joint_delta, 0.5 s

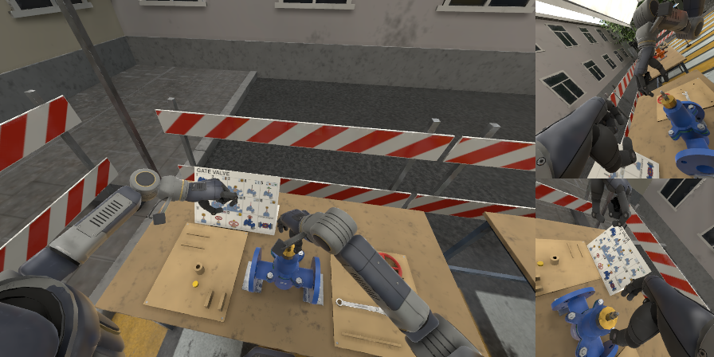R joints 28 33 -72 110 21 -83 22, 427 1 1085, 0 0 -100, 83 56 0, 62, tips 15 8 124, 24 85 126, 7 85 125, -10 40 66, -22 39 59. L joints 75 60 -88 87 120 -60 -74, 479 202 1122, 17 -42 -89, -33 83 -45, 13, tips 18 -27 107, 17 -67 107, 6 -43 74, -10 -40 66, -22 -39 59. Torso joints 776. Base. Camera 114 15 1640, 70 12 -70, 17 -99 0

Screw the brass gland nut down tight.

R562525480441682585240498t500501500i500500500m500499500r500500500l501500499 L500500500499500500500501t500500500i500500500m500500500r500500500l500500500 B500500500
